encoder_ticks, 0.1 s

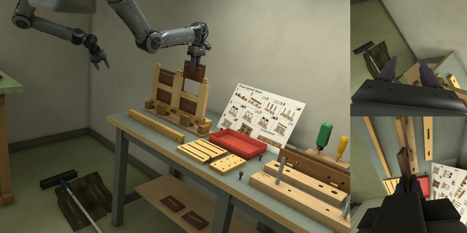R joints 40 -3 4 64 -22 -105 -70, 637 -210 1149, 0 -1 -100, 100 0 0, 17. L joints -12 48 -18 109 -9 -56 -79, 454 395 1038, 57 23 -79, 68 -67 30, 58. Torso joints 775. Base. Camera -600 -1251 1452, 69 64 -34, 70 -70 12
2508,2009,2093,2772,1797,856,1255,17,1908,2596,1844,3288,1941,1412,1155,58,775,0,0,2048

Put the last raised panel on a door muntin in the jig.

2507,2011,2090,2765,1798,866,1257,0,1908,2596,1844,3288,1941,1412,1154,58,775,0,0,2048
